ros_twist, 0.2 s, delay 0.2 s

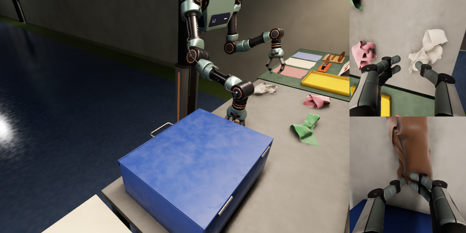R 507 -426 858, -11 11 -99, 97 25 -8, 7, tips 0 -13 146, 12 12 146, -12 12 147. L 471 203 982, 26 -14 -96, -97 -2 -26, 30, tips 0 24 145, 12 -23 146, -12 -23 146. Base. Camera 837 -1234 1458, -56 64 -54, 75 66 0

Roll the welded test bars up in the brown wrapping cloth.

right_twist: {linear: {x: -0.003, y: 0.003, z: -0.009}, angular: {x: 0.00, y: 0.00, z: 0.00}}
right_gripper: {position: 0.008}
right_thumb: {thumb_x: 0.000, thumb_y: 0.000, thumb_z: 0.000}
right_index: {index_x: 0.000, index_y: 0.000, index_z: 0.000}
right_middle: {middle_x: 0.000, middle_y: 0.000, middle_z: 0.000}
left_twist: {linear: {x: 0.000, y: 0.000, z: 0.000}, angular: {x: 0.00, y: 0.00, z: 0.00}}
left_gripper: {position: 0.030}
left_thumb: {thumb_x: 0.000, thumb_y: 0.000, thumb_z: 0.000}
left_index: {index_x: 0.000, index_y: 0.000, index_z: 0.000}
left_middle: {middle_x: 0.000, middle_y: 0.000, middle_z: 0.000}
cmd_vel: {linear: {x: 0.000, y: 0.000}, angular: {z: 0.00}}
